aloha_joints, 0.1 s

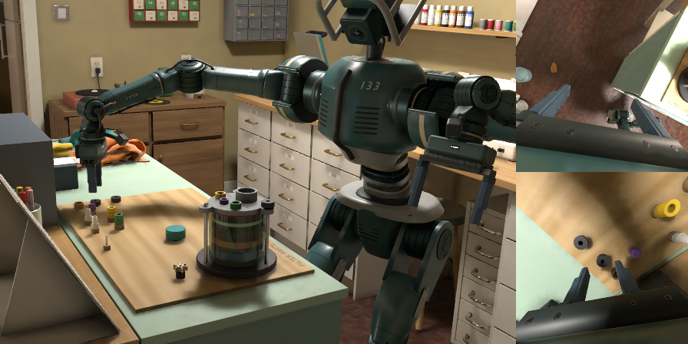R joints 101 61 -120 59 -75 75 38, 501 -543 68, -1 -1 -100, 69 72 -2, 46. L joints 130 97 -108 127 -91 92 -150, 359 407 220, 34 0 -94, 0 -100 0, 110. Torso joints 353. Base. Camera 1332 928 575, -67 -69 -27, -72 70 2
[2.266, 1.697, -1.889, 2.211, -1.590, 1.613, -2.626, 1.00, 1.754, 1.062, -2.100, 1.022, -1.311, 1.316, 0.668, 0.42, 0.353, 0.000, 0.000, 0.000]

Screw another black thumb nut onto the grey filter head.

[2.266, 1.697, -1.889, 2.210, -1.590, 1.613, -2.626, 1.00, 1.738, 1.057, -2.099, 1.014, -1.307, 1.304, 0.665, 0.39, 0.353, 0.000, 0.000, 0.000]
